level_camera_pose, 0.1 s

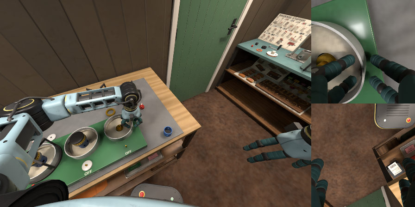R 371 393 104, 0 100 -1, -99 0 11, 112, tips 19 -66 131, 19 66 131, -19 66 131, -19 -66 131. L -126 538 310, -11 99 -3, 97 11 21, 21, tips 18 18 131, 19 -19 131, -19 -18 131, -19 18 131. Base. Camera 612, 0 77 64, 100 0 0
R593598276500600499401500511112t500500500i500500500m500500500r500500500 L468635327489599497597511521021t500500500i500500500m500500500r500500500 B500500500

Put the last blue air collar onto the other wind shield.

L469633327489599497597511521020i500501500m500501500r500501500
